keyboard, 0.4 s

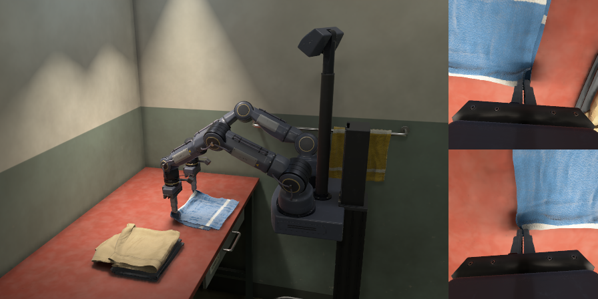R -168 884 2052, 4 100 -1, -28 0 -96, 2. L -241 884 1807, 4 100 -1, -29 0 -96, 3. Base. Camera 1768, -1 32 95, 100 2 0

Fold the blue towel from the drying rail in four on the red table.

R> a37 f20 w11 l1 x2 L> a37 f19 w11 x3
